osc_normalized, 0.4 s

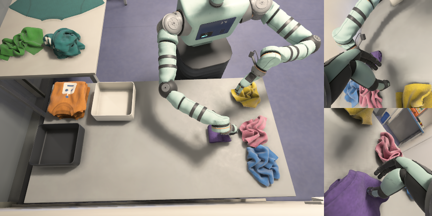R 599 -70 794, -1 -11 -99, 15 98 -11, 33, tips 13 16 104, 18 62 105, 3 63 105. L 439 40 932, -4 7 -100, -45 89 8, 39, tips 12 -14 104, 18 -65 105, 3 -65 105. Base. Camera 831 -449 1797, -42 8 -91, 26 96 -3

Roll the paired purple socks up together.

[0.011, 0.024, 0.148, 0.087, -0.011, -0.027, -0.07, -0.001, -0.023, 0.000, 0.000, 0.027, 0.000, 0.000, 0.028, 0.001, 0.000, -0.002, 0.000, 0.000, 0.000, 0.000, 0.04, 0.000, 0.000, 0.000, 0.000, 0.000, 0.000, 0.000, 0.000, 0.000, 0.000, 0.000, 0.000]
